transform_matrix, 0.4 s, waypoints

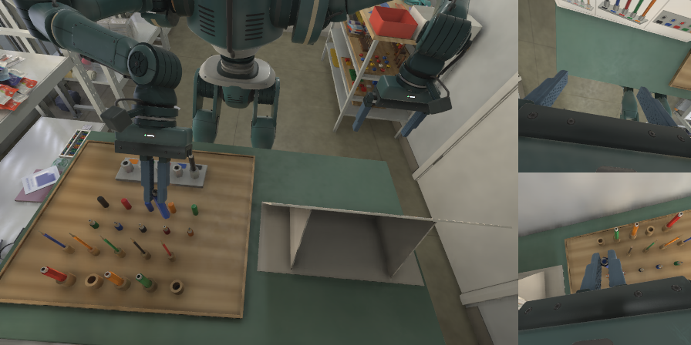R 632 -66 1039, 63 0 -77, 1 -100 1, 12. L 393 396 1043, 0 0 -100, 0 -100 0, 110. Base. Camera 842 98 1420, -60 3 -80, -7 99 9
right matrix: 0.773 0.012 0.635 0.632 0.013 -1.000 0.004 -0.066 0.635 0.005 -0.773 1.039; gripper: 0.012
left matrix: 1.000 0.000 0.000 0.393 0.000 -1.000 -0.001 0.396 0.000 0.001 -1.000 1.043; gripper: 0.110
base: 0.000 0.000 0.000

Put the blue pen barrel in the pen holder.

right matrix: 0.774 0.012 0.634 0.495 0.012 -1.000 0.003 -0.100 0.634 0.005 -0.774 1.000; gripper: 0.000
left matrix: 1.000 0.000 0.000 0.393 0.000 -1.000 0.000 0.396 0.000 0.000 -1.000 1.043
